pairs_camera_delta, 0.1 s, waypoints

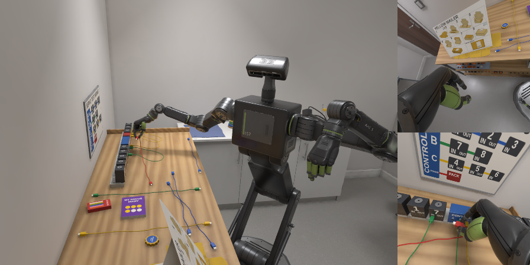R -385 23 1784, -17 99 -2, -98 -17 4, 2, tips 17 34 124, 16 58 125, 6 45 63, -10 43 56, -22 42 51. L 382 139 933, 11 85 52, 70 -44 57, 7, tips 15 -31 125, 16 -62 126, 6 -44 74, -10 -40 65, -22 -39 59. Base. Camera 781, 3 -94 -35

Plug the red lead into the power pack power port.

R: position x=-7 y=-2 z=+21 rotation rx=-2.4 ry=+11.4 rz=+5.5 grip=-2 thumb thumb_x=+0 thumb_y=+11 thumb_z=-4 index index_x=+2 index_y=-11 index_z=-4 middle middle_x=+0 middle_y=+0 middle_z=+0 ring ring_x=+0 ring_y=+0 ring_z=+0 little little_x=+0 little_y=+0 little_z=+0 | L: position x=+0 y=+1 z=-1 rotation rx=+0.4 ry=+0.0 rz=+0.0 grip=-1 thumb thumb_x=+1 thumb_y=+1 thumb_z=+0 index index_x=-1 index_y=+1 index_z=+0 middle middle_x=+0 middle_y=+0 middle_z=+0 ring ring_x=+0 ring_y=+0 ring_z=+0 little little_x=+1 little_y=+0 little_z=-1 | base forward=+0 left=+0 turn_left=+0.0
